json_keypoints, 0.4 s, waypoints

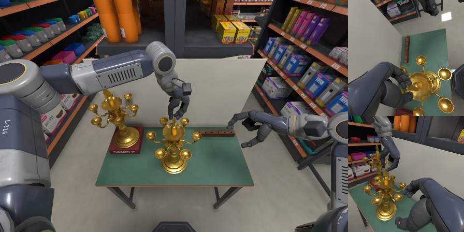R 383 -214 408, -6 53 -85, 90 39 18, 56, tips 15 12 124, 24 82 125, 7 83 126, -10 41 66, -21 39 60. L 485 -2 392, -20 28 -94, -54 77 35, 13, tips 15 -33 124, 24 -60 126, 6 -61 126, -10 -40 66, -22 -39 60. Base. Head 0 47. Camera 114 -1 790, 68 0 -73, 0 -100 0
{"right": {"points": [389.6, -277.7, 509.4, 348.5, -229.4, 400.7, 416.8, -199.5, 414.5], "thumb": [15.0, 11.5, 124.0], "index": [23.8, 82.1, 125.2], "middle": [6.6, 82.5, 125.6], "ring": [-10.3, 40.6, 65.9], "little": [-21.2, 38.8, 59.7]}, "left": {"points": [509.0, -36.0, 504.2, 476.3, 10.3, 397.2, 494.0, -14.6, 386.0], "thumb": [15.1, -33.0, 124.2], "index": [24.0, -60.4, 125.7], "middle": [6.3, -60.7, 125.6], "ring": [-10.1, -39.9, 66.0], "little": [-21.7, -38.7, 59.6]}, "base": [0.0, 0.0, 0.000], "head": [-0.001, 0.819]}

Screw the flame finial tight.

{"right": {"points": [389.4, -277.7, 509.4, 348.3, -229.4, 400.7, 416.7, -199.5, 414.6], "index": [23.7, 82.3, 125.1], "ring": [-10.5, 40.7, 65.2], "little": [-20.8, 38.8, 59.7]}, "left": {"points": [526.2, -3.0, 504.3, 470.3, 1.3, 397.0, 500.5, -1.2, 386.0], "thumb": [15.0, -32.5, 125.0], "index": [23.9, -60.9, 125.3], "middle": [6.3, -60.6, 125.6], "ring": [-10.2, -39.8, 66.0], "little": [-21.4, -38.6, 59.6]}}
